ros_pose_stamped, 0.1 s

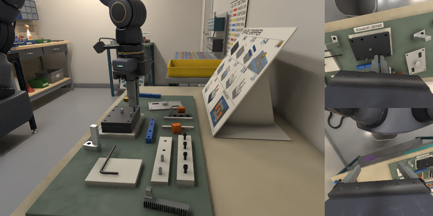R 273 -121 320, 0 0 -100, 0 100 0, 110. L 448 284 78, 0 0 -100, 3 100 0, 5. Base. Camera 693 -208 266, -29 89 -36, 95 31 -1
right_pose: {position: {x: 0.2734, y: -0.1208, z: 0.3202}, orientation: {x: 0.000, y: -1.000, z: 0.000, w: 0.001}}
right_gripper: {position: 0.1100}
left_pose: {position: {x: 0.4482, y: 0.2838, z: 0.0783}, orientation: {x: -0.016, y: -1.000, z: 0.001, w: 0.001}}
left_gripper: {position: 0.0046}
base: {forward: 0.0000, left: 0.0000, turn_left: 0.000}

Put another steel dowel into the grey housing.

right_pose: {position: {x: 0.2733, y: -0.1207, z: 0.3202}, orientation: {x: 0.000, y: -1.000, z: 0.001, w: 0.000}}
left_pose: {position: {x: 0.4477, y: 0.2836, z: 0.0700}, orientation: {x: -0.016, y: -1.000, z: 0.001, w: 0.001}}
left_gripper: {position: 0.0000}
base: {forward: -0.0002, left: 0.0002, turn_left: 0.000}
